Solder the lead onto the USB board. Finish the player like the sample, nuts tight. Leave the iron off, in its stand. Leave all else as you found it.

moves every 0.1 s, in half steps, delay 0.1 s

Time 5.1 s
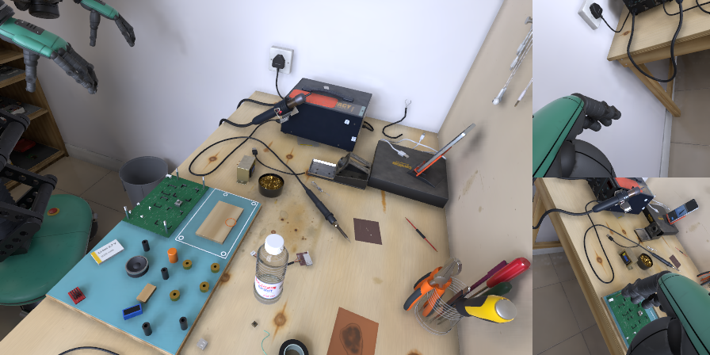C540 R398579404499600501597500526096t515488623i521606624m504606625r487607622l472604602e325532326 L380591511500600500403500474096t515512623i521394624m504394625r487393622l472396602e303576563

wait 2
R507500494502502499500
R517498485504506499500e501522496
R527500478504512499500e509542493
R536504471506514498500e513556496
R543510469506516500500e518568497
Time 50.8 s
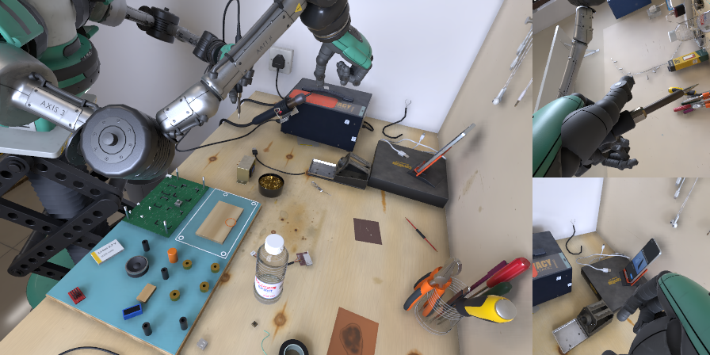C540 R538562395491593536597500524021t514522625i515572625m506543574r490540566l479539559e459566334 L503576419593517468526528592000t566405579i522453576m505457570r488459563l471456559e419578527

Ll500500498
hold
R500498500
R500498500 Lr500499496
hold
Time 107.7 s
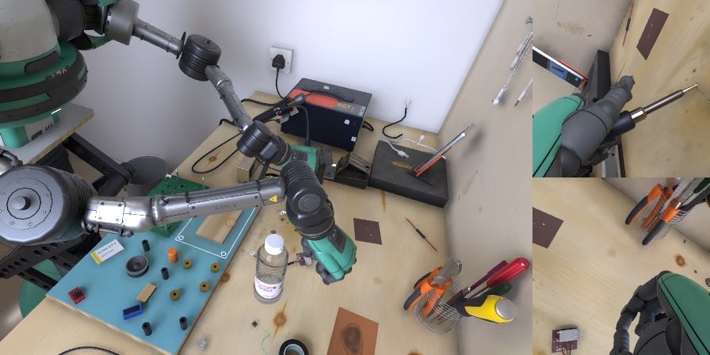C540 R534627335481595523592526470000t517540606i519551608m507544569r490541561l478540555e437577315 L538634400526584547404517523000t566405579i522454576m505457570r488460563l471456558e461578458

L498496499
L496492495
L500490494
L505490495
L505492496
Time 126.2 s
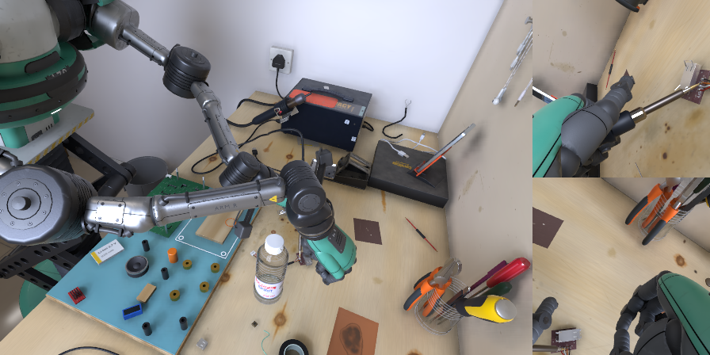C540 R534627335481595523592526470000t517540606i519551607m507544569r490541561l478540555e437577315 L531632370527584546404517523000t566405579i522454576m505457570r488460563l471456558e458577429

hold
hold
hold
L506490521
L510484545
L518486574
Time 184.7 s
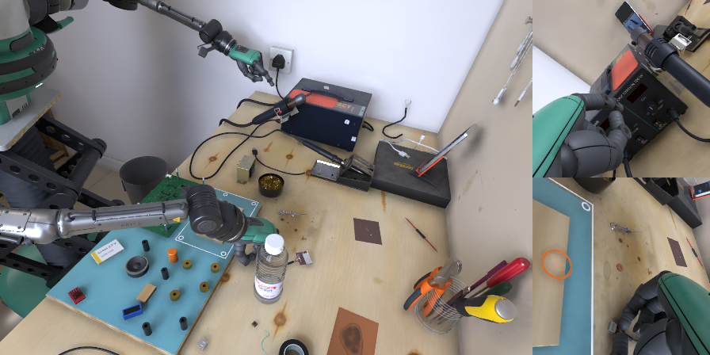C540 R506643347512598485578500563000t517536606i519553608m507543574r490540566l479539560e403584315 L501613500541591500417537542000t533422595i529390622m505460564r491462559l478463554e386558543

Rt500503500
R500502500t500500499i500499499
Rt501503497i501496497m500500499r500500499l500501499
Rt501503498m500500497r500500497l500500498
Rl500500498
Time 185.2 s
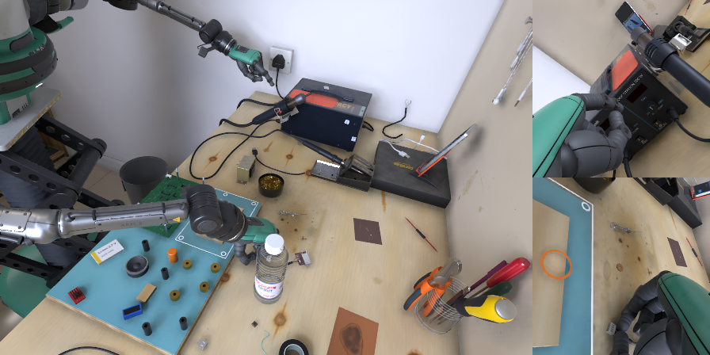C540 R506643347512598485578500563000t517537606i519552608m507543573r490540565l479539559e403584315 L501613500541591500417537542000t533422595i529390622m505460564r491462559l478463554e386558543

Rt501505499i501495498m500500497r500500497l500500497
Rt501505498i501495497m500500497r500500497
Rt501506498i501494497m500500497l501501498
hold
Rt501507497i501493496m500500498r500501498l500501498
Rt501508496i501492495m500501498r500501498
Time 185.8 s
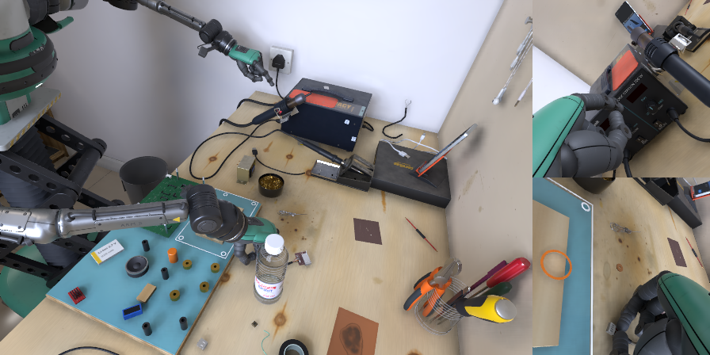C540 R506643347512598485578500563000t517537606i519552608m507543568r490540561l479540555e403584315 L501613500541591500417537542000t533422595i529390622m505460564r491462559l478463554e386558543

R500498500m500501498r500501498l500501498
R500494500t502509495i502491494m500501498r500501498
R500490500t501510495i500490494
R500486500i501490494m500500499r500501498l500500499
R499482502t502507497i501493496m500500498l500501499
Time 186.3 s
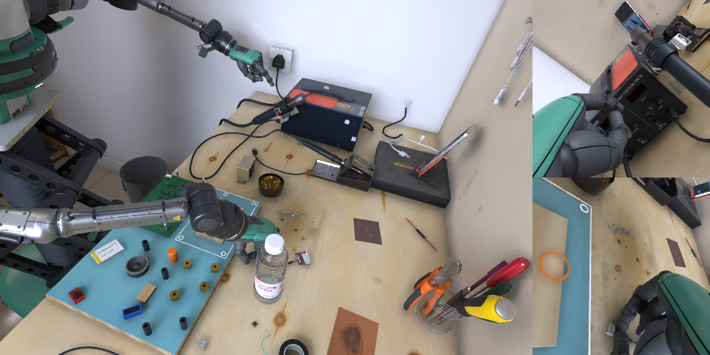C540 R506642347512598485578500563000t517537606i520552608m507545565r490542558l478541553e403584315 L501613500541591500417537542000t533422595i529390622m505460564r491462559l478463554e386558543

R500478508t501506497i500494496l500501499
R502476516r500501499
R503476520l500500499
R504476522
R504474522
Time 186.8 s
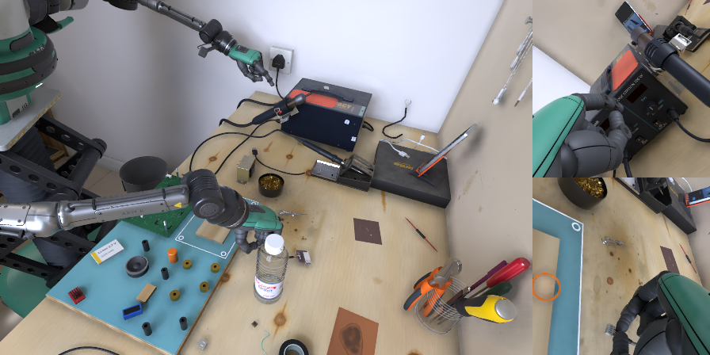C540 R506636350512598485578500563000t517537607i519551608m507545563r490543556l478542551e404582315 L501613500541591500417537542000t533422595i529390622m505460564r491462559l478463554e386558543

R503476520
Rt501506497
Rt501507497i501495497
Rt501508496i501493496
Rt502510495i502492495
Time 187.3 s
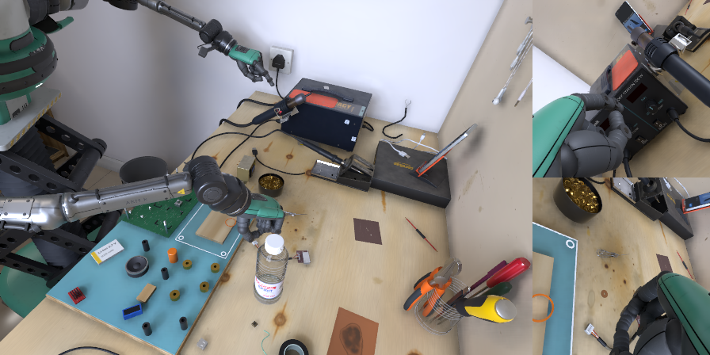C540 R507633353512598485578500563000t517539606i520550607m507544563r490543556l478542551e405582315 L501613500541591500417537542000t533422595i529390622m505460564r491462559l478463554e386558543

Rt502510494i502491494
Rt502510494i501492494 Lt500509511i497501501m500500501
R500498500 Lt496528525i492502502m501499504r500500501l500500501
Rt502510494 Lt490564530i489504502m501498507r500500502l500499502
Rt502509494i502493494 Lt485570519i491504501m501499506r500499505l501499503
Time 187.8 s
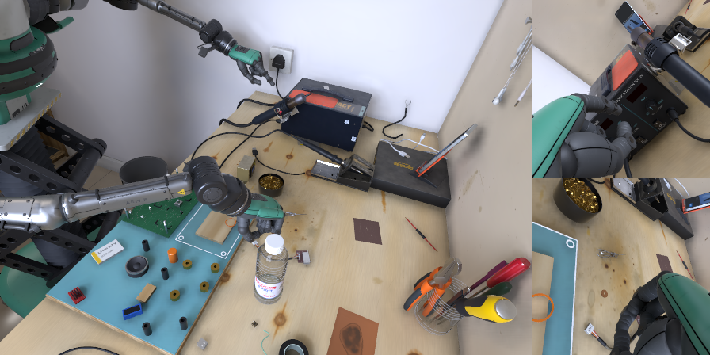C540 R507633353512598485578500563000t517540606i519550607m507544563r490543556l478542551e405582315 L501613500541591500417537542000t531440613i523391623m506459566r491462559l478463555e386558543

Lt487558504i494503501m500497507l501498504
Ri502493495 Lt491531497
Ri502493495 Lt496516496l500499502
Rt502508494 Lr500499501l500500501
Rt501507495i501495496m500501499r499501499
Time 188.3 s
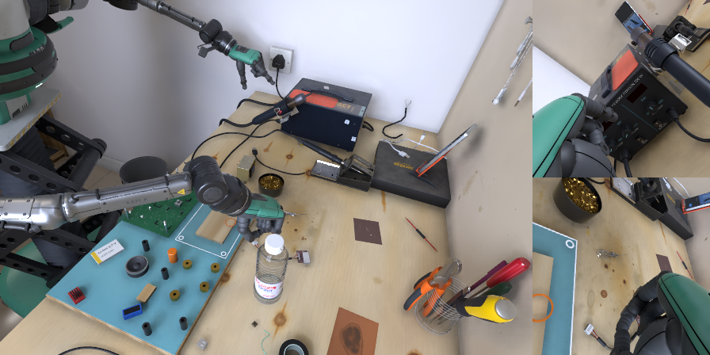C540 R507633353512598485578500563000t517540605i519550606m507544563r490543556l478542551e405582315 L501613500541591500417537542070t515511623i515395624m506456574r491461564l479461559e386558543

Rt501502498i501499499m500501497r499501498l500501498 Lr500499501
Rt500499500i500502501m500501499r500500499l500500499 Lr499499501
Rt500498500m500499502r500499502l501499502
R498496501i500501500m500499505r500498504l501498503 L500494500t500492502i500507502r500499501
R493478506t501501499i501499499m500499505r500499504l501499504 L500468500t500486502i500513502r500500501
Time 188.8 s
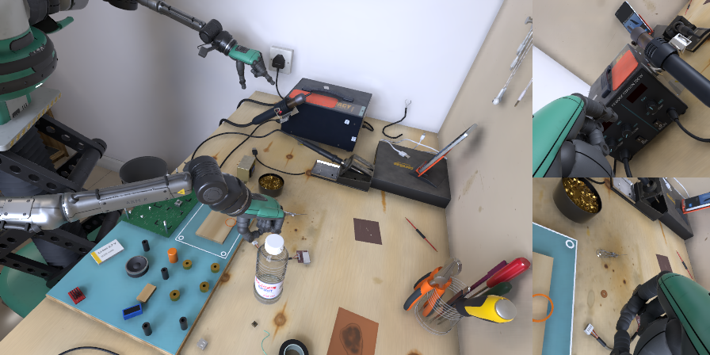C540 R507633353512598485578500563000t517538605i520552607m507544564r490542557l478541552e405582315 L501613500541591500417537542069t515511623i515396624m506456575r490460565l479461560e385558543

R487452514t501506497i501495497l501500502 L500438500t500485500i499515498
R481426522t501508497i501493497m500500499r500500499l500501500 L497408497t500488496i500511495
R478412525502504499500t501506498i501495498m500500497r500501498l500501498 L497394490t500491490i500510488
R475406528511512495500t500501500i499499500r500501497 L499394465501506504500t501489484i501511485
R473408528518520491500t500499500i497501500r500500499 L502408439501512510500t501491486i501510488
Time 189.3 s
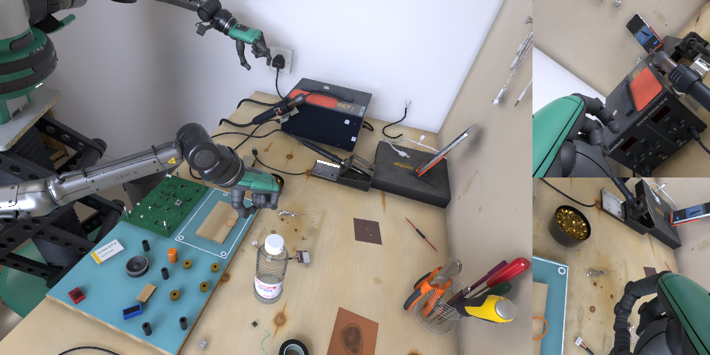C540 R503618357513598486579499561000t517540605i523550607m507544564r490542558l478542552e404578313 L501594499541591500417537542039t515491618i515418617m506456575r490460566l479461560e384554544

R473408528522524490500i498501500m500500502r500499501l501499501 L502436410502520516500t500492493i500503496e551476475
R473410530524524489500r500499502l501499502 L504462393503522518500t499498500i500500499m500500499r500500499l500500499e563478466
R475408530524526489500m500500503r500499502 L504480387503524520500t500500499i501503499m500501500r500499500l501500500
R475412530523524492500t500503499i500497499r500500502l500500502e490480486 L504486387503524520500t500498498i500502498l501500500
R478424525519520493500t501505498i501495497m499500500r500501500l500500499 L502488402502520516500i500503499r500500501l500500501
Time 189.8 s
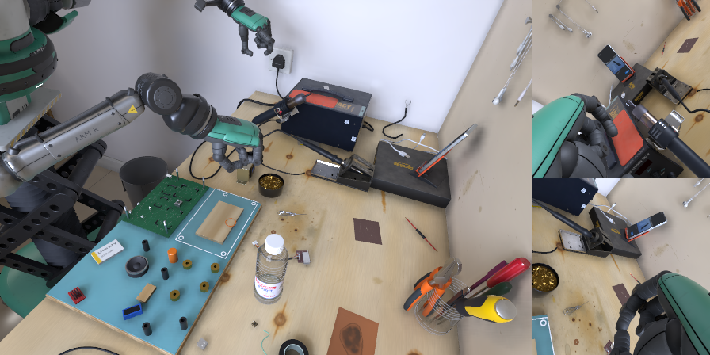C540 R496592366521598503590479539000t517539605i520551607m507544567r490541559l479541554e398573306 L501582472525597496422522559026t516482607i517426608m506457574r490460566l479461559e401548534

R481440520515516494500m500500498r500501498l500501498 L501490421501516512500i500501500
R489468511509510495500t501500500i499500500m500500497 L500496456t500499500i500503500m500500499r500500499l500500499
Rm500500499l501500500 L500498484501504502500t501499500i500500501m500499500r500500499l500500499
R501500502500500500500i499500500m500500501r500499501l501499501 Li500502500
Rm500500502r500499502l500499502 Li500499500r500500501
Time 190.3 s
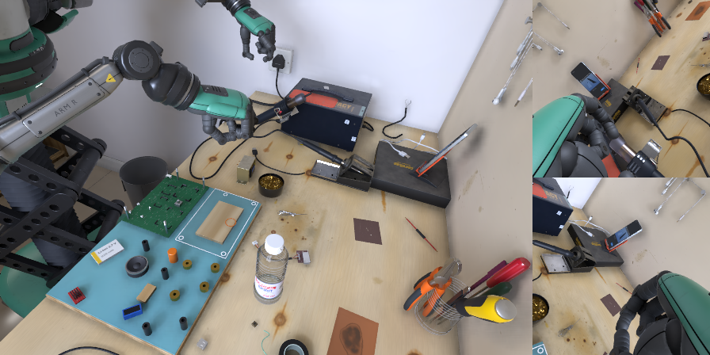C540 R494584369525596508592474530000t518539605i520551607m506544565r490542558l479541553e397571305 L501580461519598496426517565022t517479606i517428608m506456574r490460565l479461559e407547529

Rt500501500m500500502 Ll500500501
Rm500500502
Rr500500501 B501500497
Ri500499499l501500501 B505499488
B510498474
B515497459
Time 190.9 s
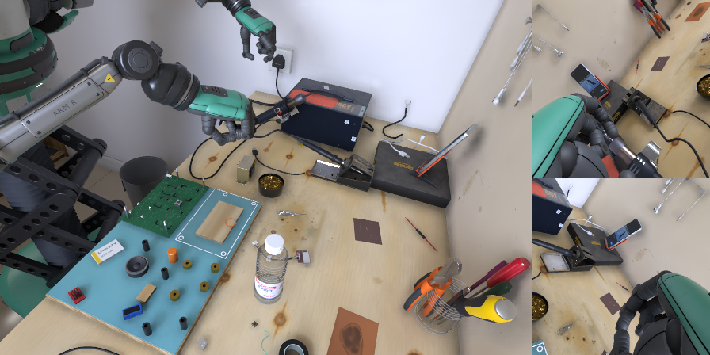C540 R493584367525597508592474529000t517539605i520551607m507544568r490541560l478540554e397571305 L502580459519598495427518566023t517479606i517427608m506456575r490460566l478461560e409547528

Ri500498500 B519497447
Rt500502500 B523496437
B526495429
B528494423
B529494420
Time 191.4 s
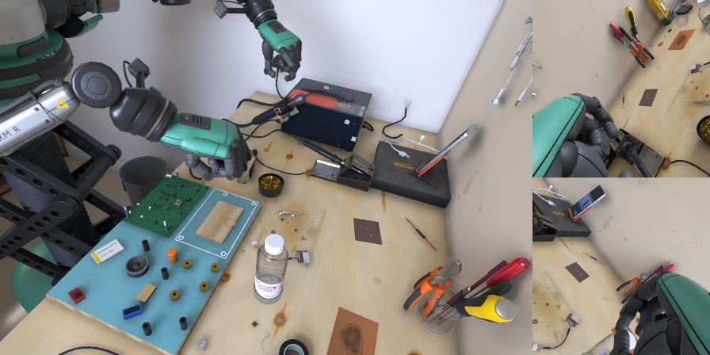C540 R490584334526597502596474509000t517539606i520551608m507544568r490541560l479540555e380571293 L518580422517598491443517580023t517479606i517427608m506456575r490460566l478461560e446547507

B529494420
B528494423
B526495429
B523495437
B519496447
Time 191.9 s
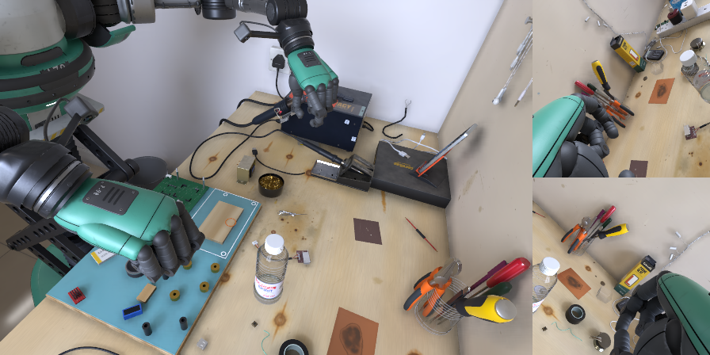C540 R476585296526597495595474483000t517539606i520551608m507544568r490541560l479540555e360571286 L527581373514598487466517593023t517479606i517427608m506456575r490460566l478461560e479547475

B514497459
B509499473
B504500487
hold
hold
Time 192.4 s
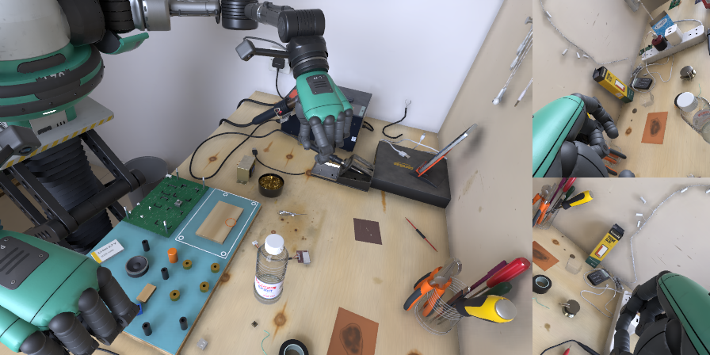C540 R467585282525597493593474473000t517539606i520551608m507544568r490541560l479540555e352571285 L526581353513598486477517596023t517479606i517427608m506456575r490460566l478461560e487547463

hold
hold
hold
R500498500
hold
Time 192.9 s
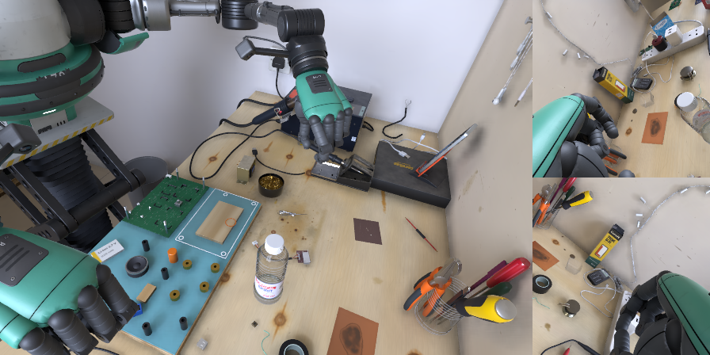C540 R467585282525597493593474473000t517539606i520551608m507544568r490541560l479540555e352571285 L526581353513598486476517596023t517479606i517427608m506456575r490460566l478461560e487547463

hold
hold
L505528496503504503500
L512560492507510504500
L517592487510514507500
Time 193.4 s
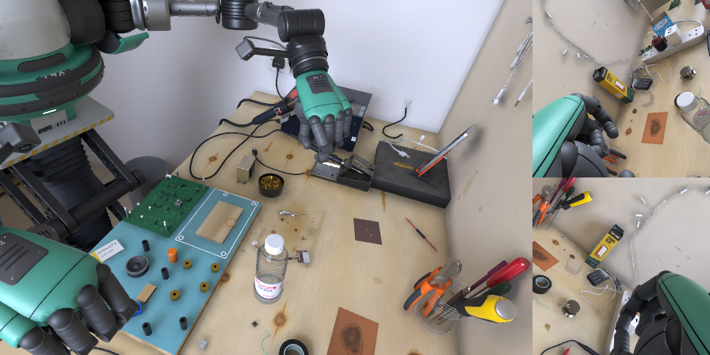C540 R467584282525597492593474473000t517539606i520551608m507544568r490541560l479540555e352571285 L527584353511598487478516596023t517479606i517427608m506456575r490460566l478461560e488550461

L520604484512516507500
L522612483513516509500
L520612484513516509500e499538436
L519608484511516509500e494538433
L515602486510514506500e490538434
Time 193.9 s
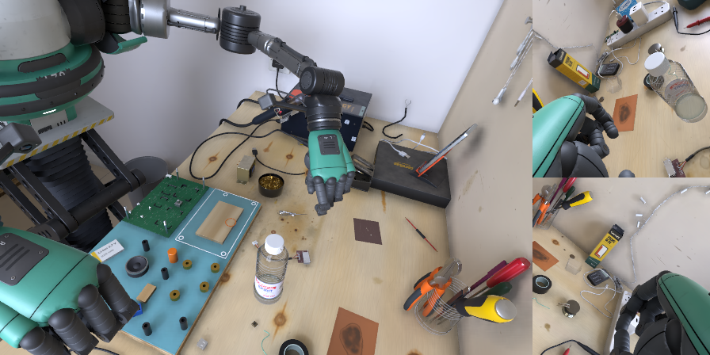C540 R467584282525597492593474473000t517539606i520551608m507544568r490541560l479540555e352571285 L531611350502600497491504600023t517479606i517427608m506456575r490460566l478461560e488560446

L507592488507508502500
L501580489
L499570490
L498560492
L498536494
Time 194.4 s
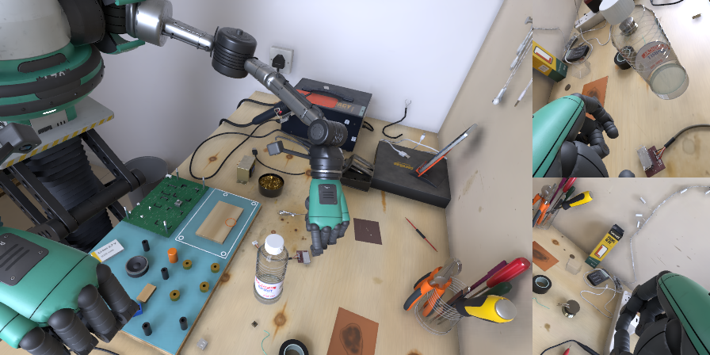C540 R467584282525597492593474473000t517539606i520551608m507544568r490541560l479540555e352571285 L532632347500600500497500600023t517479606i517427608m506456575r490460566l478461560e485569436

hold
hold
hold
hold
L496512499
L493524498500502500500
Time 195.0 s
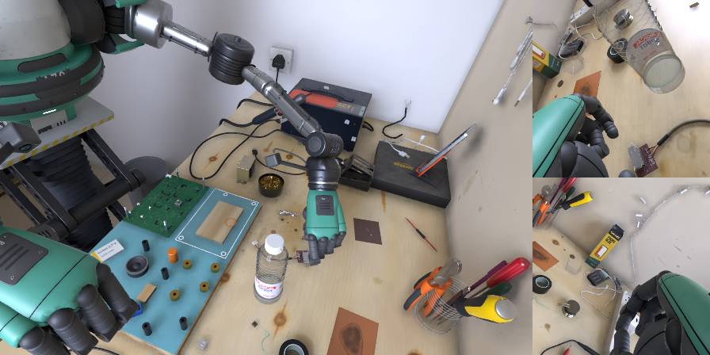C540 R467584282525597492593474473000t517539606i520551608m507544568r490541560l479540555e352571285 L532636346500600500496500600023t517479606i517427608m506456575r490460566l478461560e484570435

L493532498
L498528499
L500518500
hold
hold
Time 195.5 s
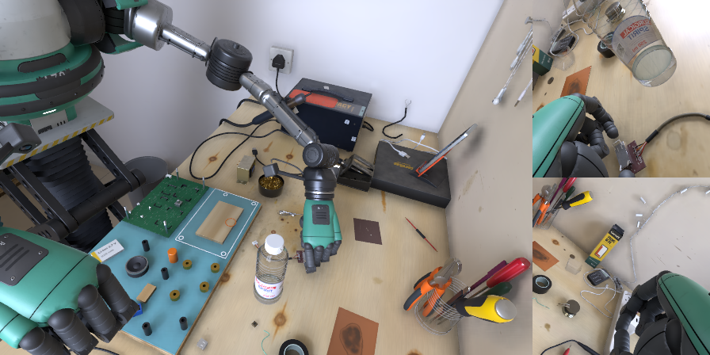C540 R467584282525597492593474473000t517539606i520551608m507544568r490541560l479540555e352571285 L531642346500600500497500600023t517479606i517427608m506456575r490460566l478461560e483573433

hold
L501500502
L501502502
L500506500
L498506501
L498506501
